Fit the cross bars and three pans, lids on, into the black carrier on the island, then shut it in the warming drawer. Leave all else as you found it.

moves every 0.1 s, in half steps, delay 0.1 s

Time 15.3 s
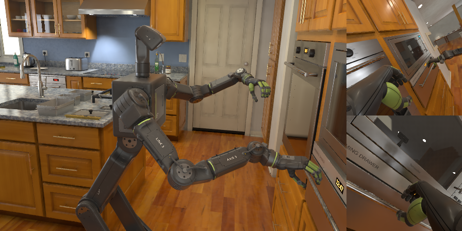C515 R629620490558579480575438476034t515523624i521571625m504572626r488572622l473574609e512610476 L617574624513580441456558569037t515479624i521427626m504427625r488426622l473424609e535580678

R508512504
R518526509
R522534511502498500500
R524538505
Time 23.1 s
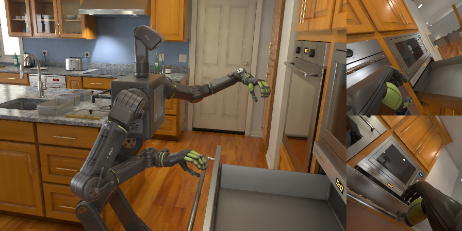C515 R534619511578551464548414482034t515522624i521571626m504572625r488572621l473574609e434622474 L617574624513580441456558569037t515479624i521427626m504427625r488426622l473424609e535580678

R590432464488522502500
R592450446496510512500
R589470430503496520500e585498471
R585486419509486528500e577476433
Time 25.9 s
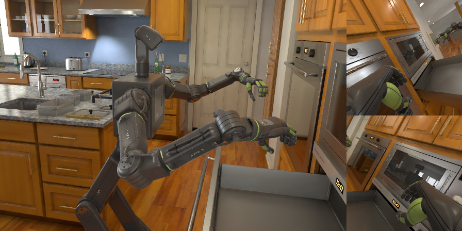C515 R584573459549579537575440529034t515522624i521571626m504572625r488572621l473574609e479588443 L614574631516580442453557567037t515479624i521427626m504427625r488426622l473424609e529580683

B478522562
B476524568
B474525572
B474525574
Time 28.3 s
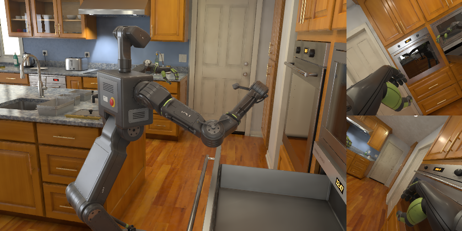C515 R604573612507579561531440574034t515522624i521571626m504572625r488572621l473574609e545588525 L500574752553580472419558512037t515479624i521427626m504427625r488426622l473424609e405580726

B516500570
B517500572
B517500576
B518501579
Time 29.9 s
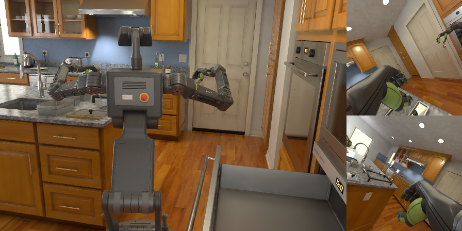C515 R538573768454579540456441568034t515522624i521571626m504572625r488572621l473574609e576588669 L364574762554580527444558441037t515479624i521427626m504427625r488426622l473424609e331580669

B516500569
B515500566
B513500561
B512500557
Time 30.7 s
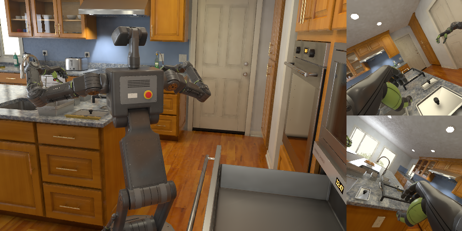C515 R478572800443579521435440547034t515522624i521571626m504572625r488572621l473574609e550588723 L318574731540580545470558424037t515479624i521427626m504427625r488426622l473424609e322580633

B507499529
B505499523
B503500517
B502500510
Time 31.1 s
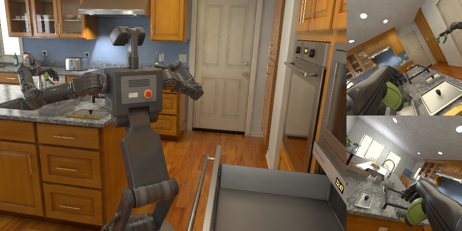C515 R462572805441579516431441541034t515522624i521571626m504572625r488572621l473574609e541588735 L309574721536580549477558422037t515479624i521427626m504427625r488426622l473424609e322580624

hold
hold
hold
Lt500502500i500498500
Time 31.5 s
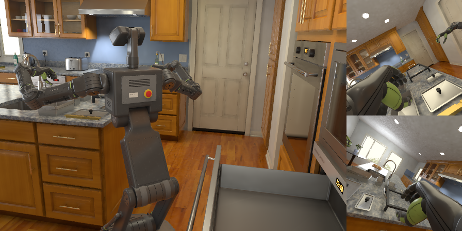C515 R459572806441579515430440539034t515522624i521571626m504572625r488572621l473574609e539588737 L307574719535580549478558421037t515479624i521427626m504427625r488426622l473424609e322580622

Lt500508502i501490502m500495502r500506498l500501500
Lt500520501i502479501m501484502r501519487l502515496
Lt500527500i502476500m502474501r502531468l506533480
Lt501525497i502478497m502473499r502527454l506534462
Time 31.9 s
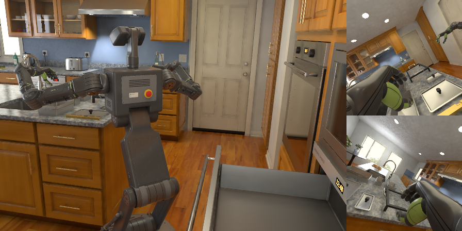C515 R459572806441579515430440539034t515522624i521571626m504572625r488572621l473574609e539588737 L308574719535580549478558421053t515487626i522417627m504421627r488434618l473428609e322580622

Li501487497r502515462l504520458
Ll501506473
hold
Li500499500r500499495l500500495
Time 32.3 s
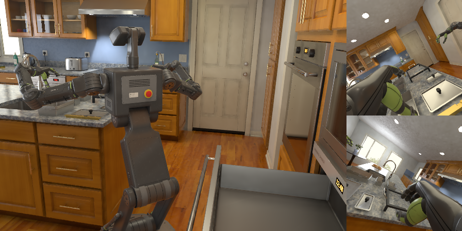C515 R459572806441579515430440539034t515522624i521571626m504572625r488572621l473574609e539588737 L308574719535580549478558421096t515511623i524395624m506395626r490461571l479461565e322580622

Ll500499496
hold
hold
hold
hold
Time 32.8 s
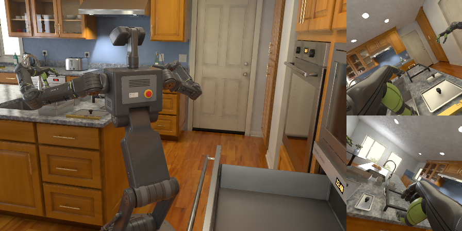C515 R459572806441579515430440539034t515522624i521571626m504572625r488572621l473574609e539588737 L308574719535580549478558421096t515512623i524394624m506394626r490460566l479461560e322580622

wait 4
R492500498498488500500 L520520505492498504500t500485501i500509501m500509499
R482502499498476500500 L542542512484496509500t500483501i500512501m500511499
R476504501496468498500 L555558516479494513500t499484501i500513501m500511500
R476502501496466498500 L563566519477494515500t499486500i500511499m500513500
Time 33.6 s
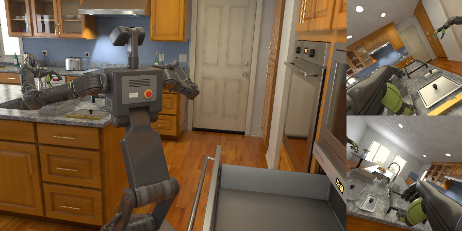C515 R456573806440580506426441532034t515522624i521571626m504572625r488572621l473574609e535588740 L313580721530585543477550417079t516498624i524404626m506403625r490460566l479461560e322581621

R480500499498472500500 L567572521475494515500t500485500i500511500m500513500
R486500497498480500500 L571574521473494515500t500486500i500511500m500512500
R494498496 L571574521473492515500t500495500i500513500m500512500
L571574521473492517500t500498500i500511500m500511500
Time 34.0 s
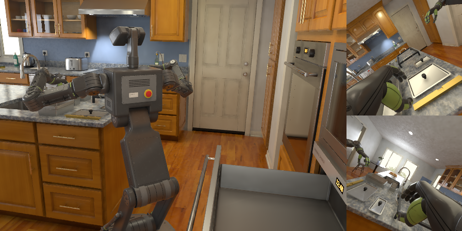C515 R452574806440580493420442519034t515522624i521571626m504572625r488572621l473574609e524586746 L327597725518595527477531408049t515482624i524418625m506418625r490460566l479461560e323582620

R502498498500500500500 L569576521473494517500t500499500i500505500m500505500
L565578521473494515500t500498500i500503500m500503500
L553580518475492515500t500499500
L539574514477494513500t501489498i500507499m500507499r500500498l500500498
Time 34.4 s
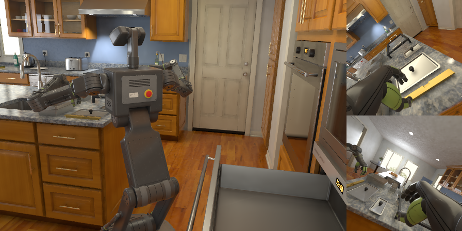C515 R452574806440580493420442518034t515522624i521571626m504572625r488572621l473574609e524586747 L342614729505600508479509403040t515481624i524426625m506426625r490460566l479461560e324586628

L522552507488498507500t500496500i500502500m500502500r500500499l501500500
L506528500t501487498i499506499m500506499r500500497l500500498
L500510496500500500500t499505501i500497501m500497501r500500501l500500501
L498500496
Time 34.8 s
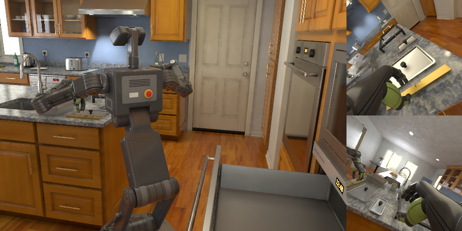C515 R452574806440580493420442518034t515522624i521571626m504572625r488572621l473574609e524586747 L346624730500600500480500402026t516472623i523431625m506431625r490460564l479461558e326590634

hold
hold
L500498498
hold
hold
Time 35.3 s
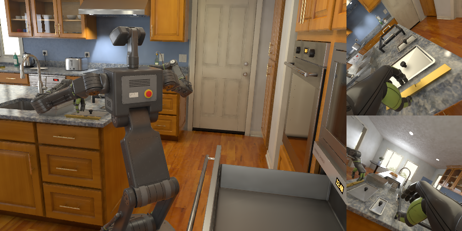C515 R452574806440580493420442518034t515522624i521571626m504572625r488572621l473574609e524586747 L345624730500600500480500402037t514479624i523428626m506427626r490460566l479461559e326590634

hold
R498498494 L498498496
R496498494 L496498496
R496496496 L496498496
R498496496
hold
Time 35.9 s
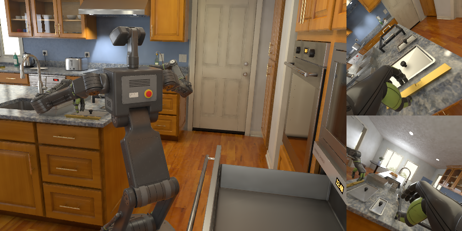C515 R452574805440580493420442518034t515522624i521571626m504572625r488572621l473574609e524586747 L345624730500600500480500402037t514479624i523428626m506427626r490460566l479461559e326590633

hold
L508514502500500502500t501498500i500502500m500501500
L514530509t501494499i500504499m500503499r500500499
L514534509t501499500i500502500m500501500r499500500
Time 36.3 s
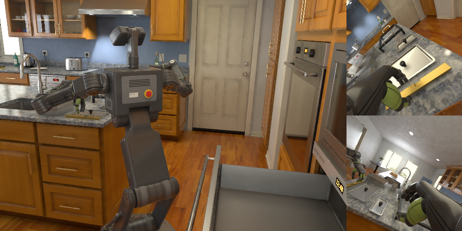C515 R452574805440580493420442518034t515522624i521571626m504572625r488572621l473574609e524586747 L346627731500600500480500402036t515479624i523428626m506427626r490460566l479461559e326590633

L508532502t500499500m500502500r499500500
L504528498i500499500r500500501e502504502
L500522498
L498516498500498500500
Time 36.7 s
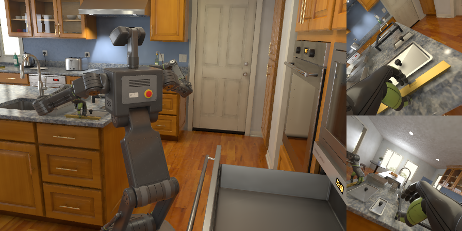C515 R452574805440580493420442519034t515522624i521571626m504572625r488572621l473574609e524586747 L347634732499600500480500402032t515477624i523430626m506430625r490460566l478461559e327593634

L500512498
hold
hold
Lt500495500i500504500m500505500
hold
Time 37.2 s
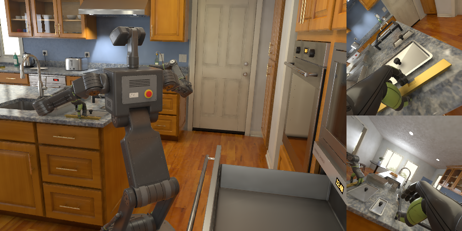C515 R452573805440580493420442518034t515522624i521571626m504572625r488572621l473574609e524586747 L347635732499600500481500402032t515477624i523430625m506430625r490460567l478461559e328593634

Li500505500m500505500
Lt500494500i500505500m500505500
Li500505500m500505500
Lt500494500i500505500m500502500
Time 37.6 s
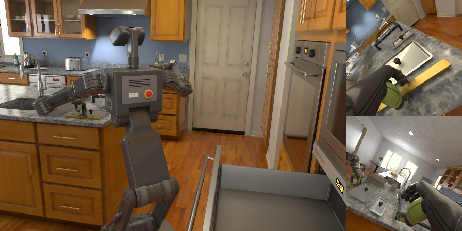C515 R452574805440580493420442518034t515522624i521571626m504572625r488572621l473574609e524586747 L347635732499600499481499402025t515476625i523435625m506436625r490460567l478461559e328593634

Li500505500m500499500
Lt500496499i500501500m500501499
Lt500491498i500502499m500504499r500500499l500500499
Lt501487497i499504498m500506498r500500497l501500497
hold
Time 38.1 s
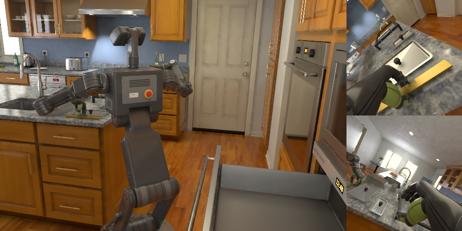C515 R452574805440580493420442518034t515522624i521571626m504572625r488572621l473574609e523586747 L347635732499600499481499402021t515474625i524439625m506438625r490460566l478461559e328593634

L500498498r500500497
L500496498r500500497l501500498
L500494498r500500497l501500498
L500486498r500500497l500500498
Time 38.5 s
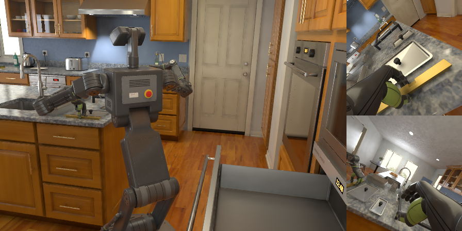C515 R452574805440580493420442518034t515522624i521571626m504572625r488572621l473574609e523586747 L347635732499600499481499402020t515473625i523438625m506439625r490460562l479461556e328593634

L502470496500502500500r500500497l500500498
L510454500502510500500
L522444509504522500500r500499497l500499498
L535444515506530498500
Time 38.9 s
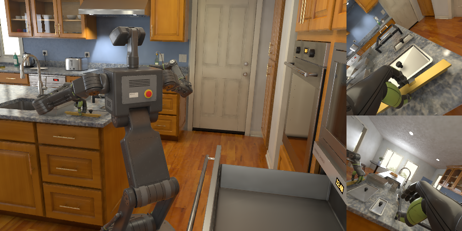C515 R452573805440580493420442518034t515522624i521571626m504572625r488572621l473574609e524586747 L349629732499600500476500403020t515473625i523438625m506438625r490460559l479461554e327591635

L547450524506534498500
L555458528506536498500r499499499l500499499
L559462528506536498500
L559464528506536496500
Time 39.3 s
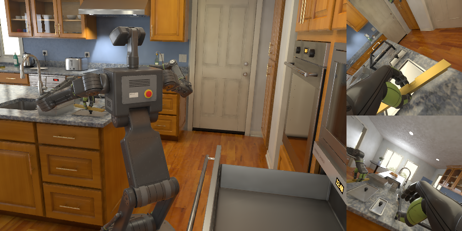C515 R452574805440580493420442519034t515522624i521571626m504572625r488572621l473574609e524586747 L359619738501600504452505413020t515473625i523438625m506438625r490459557l478459552e328589643

L561464529506536496500r500499499l500499499
L561466531506536498500
L561468531508534498500
L559470528508534496500
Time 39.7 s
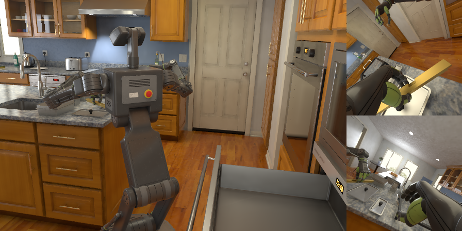C515 R452574805440580493420442518034t515522624i521571626m504572625r488572621l473574609e524586747 L373612746505600508430509429020t515473625i523438625m506438625r490458556l478458551e332588656

L555470526506532496500
L545472524506528498500
L533480515504520500500
L520488507502512500500
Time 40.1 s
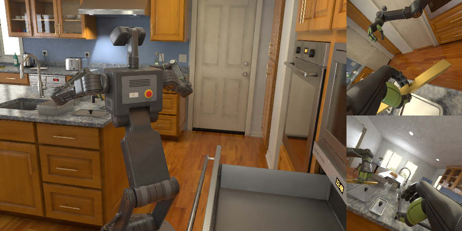C515 R452574805440580493420442518034t515522624i521571626m504572625r488572621l473574609e524586747 L384607752509599511416513447020t515473625i523438625m506438625r490458556l478458551e339586667

L508492500
hold
hold
hold
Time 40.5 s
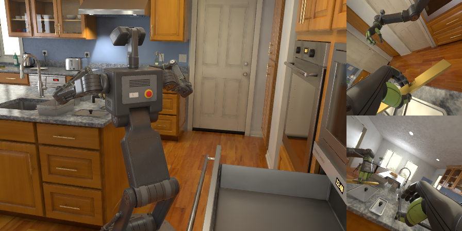C515 R452574805440580493420442518034t515522624i521571626m504572625r488572621l473574609e524586747 L386606753509599511414513450020t515473625i523438625m506438625r490458556l478458551e340585670

B501499501
B502496503
L500498498 B503492505
B505488507
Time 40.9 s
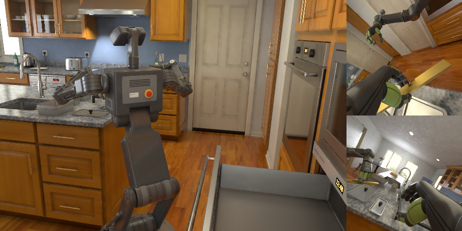C515 R451573806440580493420442518034t515522624i521571626m504572625r488572621l473574609e524586748 L386606753509599511415514449020t515473625i523438625m506438625r490458556l478458551e341585670

B507484509
B509479511
B511475514
B512472516
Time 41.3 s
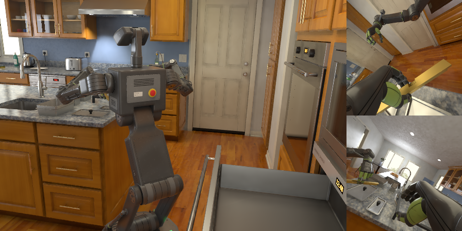C515 R451573813441580491420442516034t515522624i521571626m504572625r488572621l473574609e525586755 L388606758509599511416514447020t515473625i523438625m506438625r490458556l478458551e344585673

B514468518
B516464520
B517461522
B518459524
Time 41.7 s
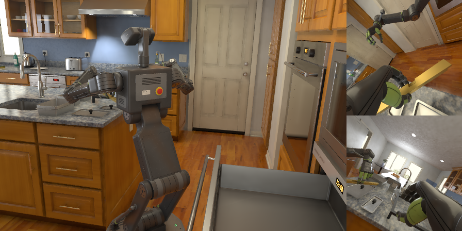C515 R450573826441580487419442511034t515522624i521571626m504572625r488572621l473574609e527586772 L390606767508599512420514442020t515473625i523438625m506438625r490458556l478458551e351585680

B520455526
B522452527
B523449529
B524447530
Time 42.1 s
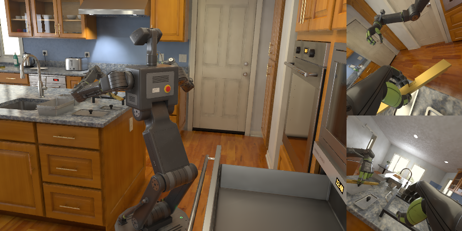C515 R448573843442580483418442504034t515522624i521571626m504572625r488572621l473574609e529586795 L393606780507599513424514436020t515473625i523438625m506438625r490458556l478458551e361585690

B525445531
B526443532
B527442534
B528440535
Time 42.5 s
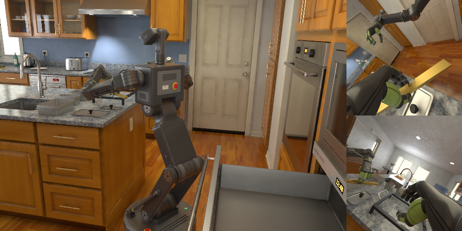C515 R444574864444580477418442497034t515522624i521571626m504572625r488572621l473574609e529586823 L395606796506599513431513429020t515473625i523438625m506438625r490458556l478458551e371585703

B528439535
B529438535
B529438536
B529437536
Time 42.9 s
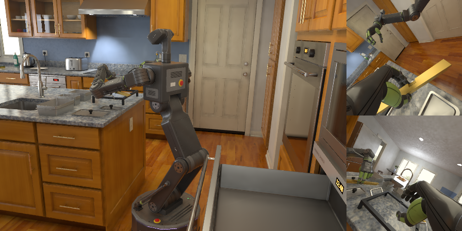C515 R436574887447580471419442488034t515522624i521571626m504572625r488572621l473574609e525586855 L395606814504599514439513422020t515473625i523438625m506438625r490458556l478458551e381585718

B529437536
B529437536
B528438536
B528438535
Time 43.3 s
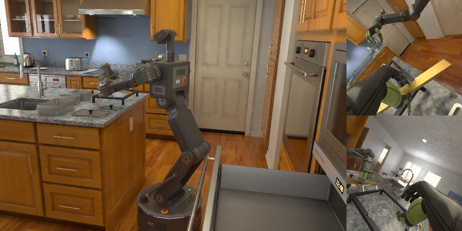C515 R426574910451580466421442479034t515522624i521571626m504572625r488572621l473574609e518586888 L392606832503599514448513416020t515473625i523438625m506438625r490458556l478458551e390585736

B528439535
B528441534
B527442533
B525444532
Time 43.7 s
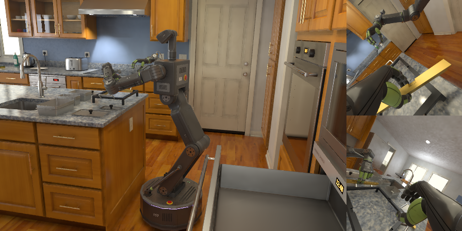C515 R414574930455580461424442471034t515522624i521571626m504572625r488572621l473574609e507586918 L389606850501599514457513411020t515473625i523438625m506438625r490458556l478458551e396585753

B524446531
B524448529
B523451528
B521454527
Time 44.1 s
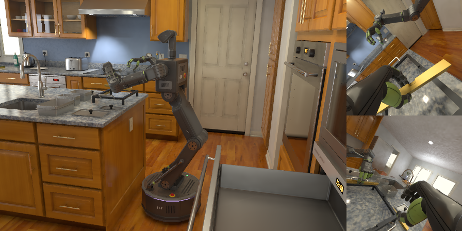C515 R401573947458580457427442464034t515522624i521571626m504572625r488572621l473574609e495586944 L384606864500599514466513407020t515473625i523438625m506438625r490458556l478458551e401585769

B519456525
B518459523
B517463521
Lt500489497i500504499m500506498r500499499 B515466519
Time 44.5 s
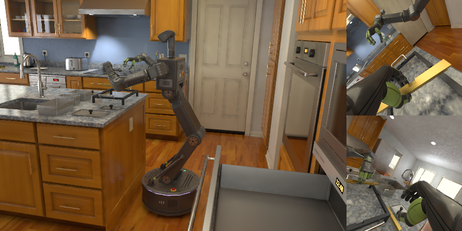C515 R390574959462580454430442458034t515522624i521571626m504572625r488572621l473574609e484586964 L379606876499599514473513405020t515473625i523438625m506438625r490458556l478458551e403585782

B513470517
B511474515
B510477513
B508481511
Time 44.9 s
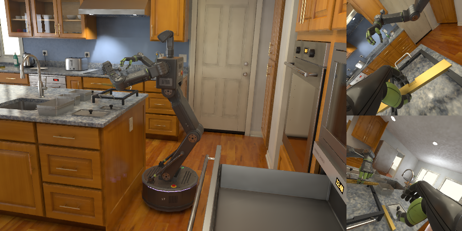C515 R382574967464580452432442455034t515522624i521571626m504572625r488572621l473574609e475586978 L375606883498599514478513403020t515473625i524438625m507438625r490457556l478458551e404585792

B506485509
B504490506
B503494503
hold
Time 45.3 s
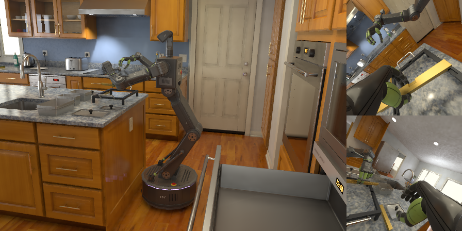C515 R378574970465580451433442453034t515522624i521571626m504572625r488572621l473574609e470586984 L374606887498599514480513403020t515473625i524438625m507438625r490457556l478458551e404585796

hold
hold
hold
hold
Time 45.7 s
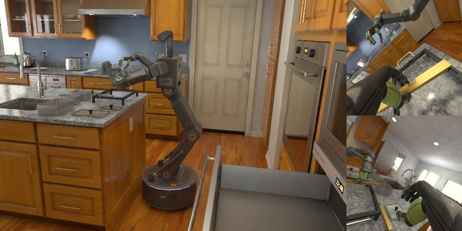C515 R378573970465580451433442453034t515522624i521571626m504572625r488572621l473574609e470586985 L373606886498599514480514403020t515473625i524438625m507438625r490457556l478458551e404585797

L510514504
L516530507
L514542503
L508544498
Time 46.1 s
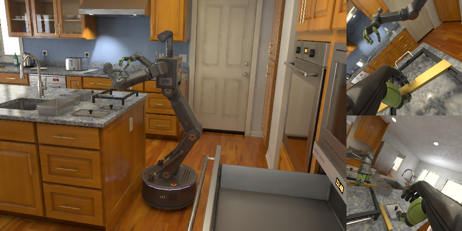C515 R378574971465580451433442453034t515522624i521571626m504572625r488572621l473574609e470586985 L375610888498599514480513403020t515473625i524438625m507438625r490457556l478458551e405588797

L504536498
L502518498
L502506498
hold
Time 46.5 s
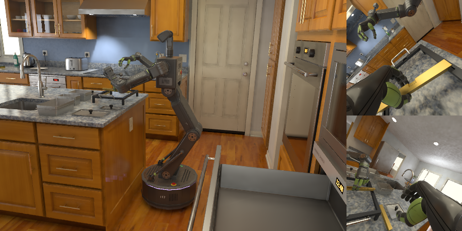C515 R378574970465580451433442453034t515522624i521571626m504572625r488572621l473574609e470586985 L376617888498599514480513403020t515473625i524438625m507438625r490457556l478458551e407592796

hold
hold
L498502498500500498500
L496508498
L498512498500498498500
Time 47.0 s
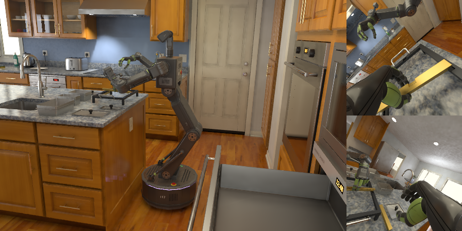C515 R378574970465580451433442453034t515522624i521571626m504572625r488572621l473574609e470586985 L375618888498599514480513403020t515473625i524438625m507438625r490457556l478458551e407592797

L502512498
L508508496
L512504495500500498500
L508506496500500494500
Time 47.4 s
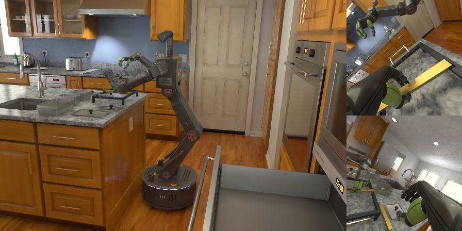C515 R378574970465580451433442453034t515522624i521571626m504572625r488572621l473574609e470586985 L376621888499599514481514403020t515473625i524438625m507438626r490457556l478458551e407593797

L502508496500500492500t501490498m499507497
L498504492
L498500490496500498500
L500504496484500501500
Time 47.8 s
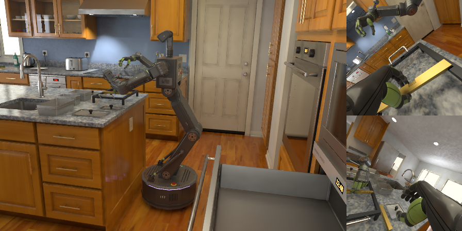C515 R378574970465580451433442453034t515522624i521571626m504572625r488572621l473574609e470586985 L376623887504599514481514403020t515473625i524438625m506439625r490457556l478458551e408594797

L502508502474500505500
L502506504480500505500
hold
hold
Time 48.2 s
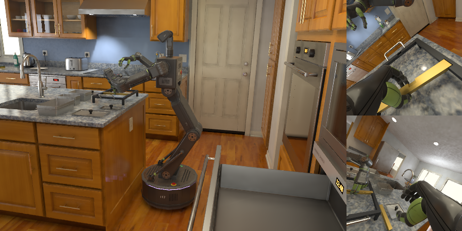C515 R378574971465580451433442453034t515522624i521571626m504572625r488572621l473574609e470586985 L376624887501600500481500402020t515473625i524438625m506439625r490457556l478458551e406591801

hold
Rt500499500i500502500
Rt500492502i500510502m500505501r500495498l500499500
Rt500480502i501522502m500517502r501481487l503486496
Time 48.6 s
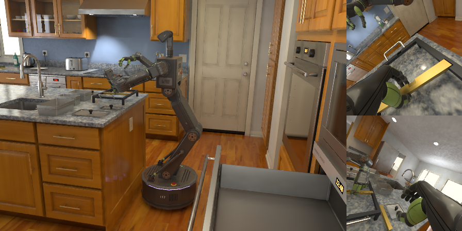C515 R378574970465580451433442453035t515522624i521572626m504572625r488572621l473574609e470586985 L376624887501600500481500402020t515473625i524439625m506439625r490457556l478458551e406591801

Rt500471500i502529499m501528501r502470467l506469480
Rt500474497i502522497m502529499r502474453l506468462
Ri501513497r501488460l502480459
Ri501506498r501498477l501495470
